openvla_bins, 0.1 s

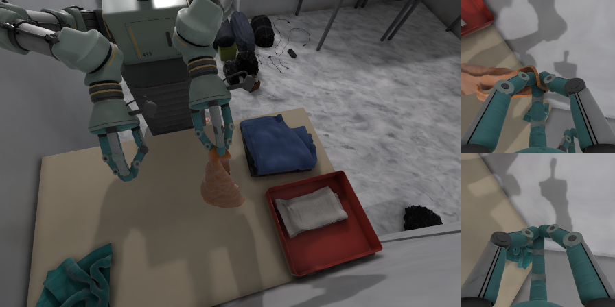R -212 41 470, 21 97 12, -72 23 -66, 0, tips 0 -6 145, 8 4 147, -6 4 148. L -23 -12 485, 21 97 12, 18 8 -98, 1, tips 0 9 147, 6 -6 148, -7 -5 148. Base. Camera 897, 5 -44 -90

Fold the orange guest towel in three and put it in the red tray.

128 128 128 128 128 128 0 128 128 128 128 128 128 128 128 128 128 128 128 128 128 128 67 128 128 128 128 128 128 128 128 128 128 128 128
